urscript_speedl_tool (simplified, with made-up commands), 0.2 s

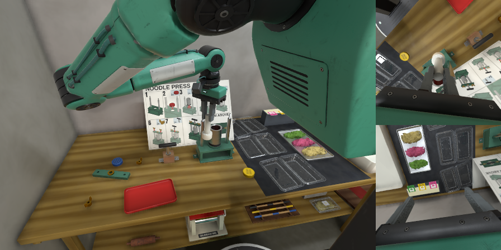R 443 220 854, 0 100 0, -99 0 -17, 110. L 69 332 601, 0 100 1, -77 -1 64, 20. Base. Camera 1346, -1 52 85, 100 2 0

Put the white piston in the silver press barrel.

right: speedl(in_tool([0.000, -0.002, 0.001, 0.00, 0.00, 0.00]), a=5)
right: rq_move(0)
left: speedl(in_tool([-0.210, -0.106, -0.039, 0.00, 0.00, 0.00]), a=5)
left: rq_move(254)
set_base([0.000, 0.000, 0.00])
